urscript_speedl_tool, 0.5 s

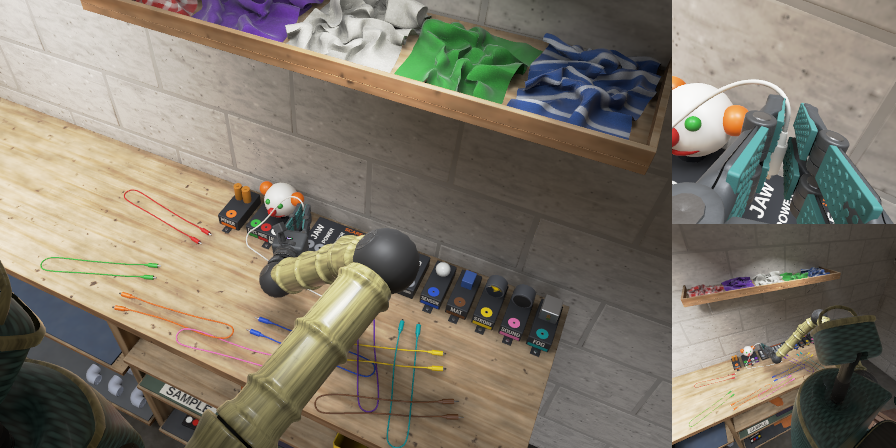R -92 1229 1125, 23 6 97, 97 -6 -23, 11. Camera 2249, 0 75 66, 100 0 0

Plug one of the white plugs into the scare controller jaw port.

speedl(in_tool([-0.121, -0.003, 0.022, -0.38, 0.10, 0.12]), a=5)
rq_move(254)
